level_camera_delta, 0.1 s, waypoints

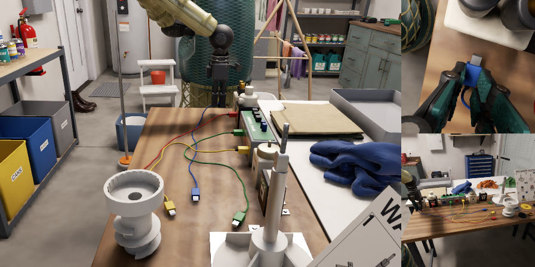R 75 389 1124, 0 100 -1, 1 -1 -100, 18. Base. Camera 1242, 1 42 91, 100 -2 0

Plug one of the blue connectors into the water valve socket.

R503499501500500500482 B500500501
